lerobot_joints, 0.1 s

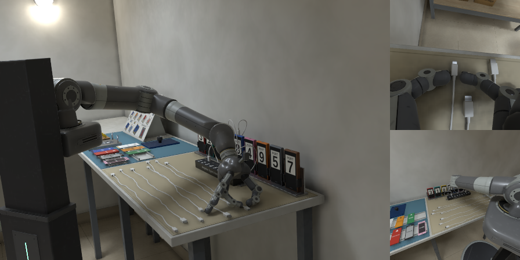R joints 7 98 -72 96 -101 -46 -40, 235 -585 10, -49 -47 -74, -79 60 14, 14, tips 0 -20 158, 30 124 157, 0 18 160, -30 123 159. Torso joints 869. Base. Camera -991 -1081 537, 86 47 -19, 46 -88 -7
{"j1.pos": 7.2, "j2.pos": 98.0, "j3.pos": -71.6, "j4.pos": 95.7, "j5.pos": -100.9, "j6.pos": -45.6, "j7.pos": -40.0, "grip.pos": 10, "thumb_x.pos": 0.0, "thumb_y.pos": -19.9, "thumb_z.pos": 157.7, "index_x.pos": 30.3, "index_y.pos": 124.4, "index_z.pos": 156.9, "middle_x.pos": 0.0, "middle_y.pos": 17.9, "middle_z.pos": 160.3, "ring_x.pos": -30.3, "ring_y.pos": 122.7, "ring_z.pos": 158.9, "t1.pos": 869.0, "forward.pos": 0.0, "left.pos": 0.0, "turn_left.pos": 0.0}

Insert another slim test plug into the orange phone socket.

{"j1.pos": 7.3, "j2.pos": 98.2, "j3.pos": -71.5, "j4.pos": 95.4, "j5.pos": -100.9, "j6.pos": -45.5, "j7.pos": -39.9, "grip.pos": 10, "thumb_x.pos": 0.0, "thumb_y.pos": -21.0, "thumb_z.pos": 157.6, "index_x.pos": 30.3, "index_y.pos": 124.5, "index_z.pos": 156.8, "middle_x.pos": 0.0, "middle_y.pos": 18.0, "middle_z.pos": 160.2, "ring_x.pos": -30.3, "ring_y.pos": 125.2, "ring_z.pos": 156.4, "t1.pos": 868.9, "forward.pos": 0.0, "left.pos": 0.0, "turn_left.pos": 0.0}
